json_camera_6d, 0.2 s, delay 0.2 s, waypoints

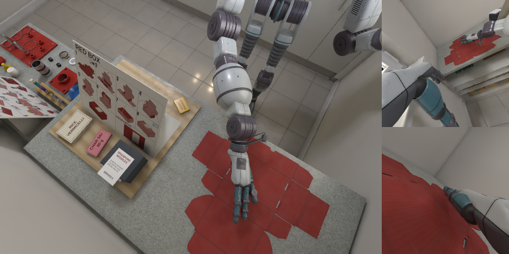R 172 243 752, -10 73 68, -7 68 -73, 35, tips 72 128 92, 37 177 121, 7 190 126. L 680 -127 639, 2 37 93, 41 -85 33, 119, tips 21 14 152, 30 -130 154, 6 -130 154. Base. Camera 1620, -2 -37 -93
{"right": {"position": [0.172, 0.243, 0.752], "rotation": [0.992, 0.122, 0.020, -0.068, 0.677, -0.732], "gripper": 0.035, "thumb": [0.072, 0.128, 0.092], "index": [0.037, 0.177, 0.121], "middle": [0.007, 0.190, 0.126]}, "left": {"position": [0.680, -0.127, 0.639], "rotation": [-0.910, -0.378, 0.168, 0.413, -0.847, 0.334], "gripper": 0.119, "thumb": [0.021, 0.014, 0.152], "index": [0.030, -0.130, 0.154], "middle": [0.006, -0.130, 0.154]}, "base": [0.000, 0.000, 0.000]}

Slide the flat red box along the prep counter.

{"right": {"position": [0.168, 0.239, 0.752], "rotation": [0.992, 0.122, 0.020, -0.069, 0.677, -0.733], "gripper": 0.034, "thumb": [0.072, 0.128, 0.092], "index": [0.037, 0.179, 0.118], "middle": [0.006, 0.189, 0.126]}, "left": {"position": [0.620, -0.095, 0.638], "rotation": [-0.782, -0.574, 0.242, 0.623, -0.728, 0.285], "gripper": 0.119, "thumb": [0.021, 0.013, 0.152], "index": [0.030, -0.130, 0.154], "middle": [0.006, -0.130, 0.154]}, "base": [0.000, 0.000, 0.000]}
